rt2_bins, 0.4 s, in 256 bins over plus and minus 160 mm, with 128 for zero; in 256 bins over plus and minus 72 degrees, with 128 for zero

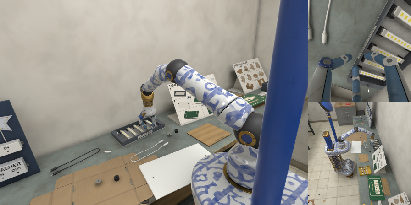R 673 41 66, 8 0 -100, 100 0 8, 33, tips 0 -29 147, 26 7 145, -17 -2 141. Base. Camera -183 465 594, 82 -45 -36, -51 -85 -10

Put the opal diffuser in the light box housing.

0 128 128 136 128 128 128 181 128 128 128 128 132 128 122 141 133 128 128 128
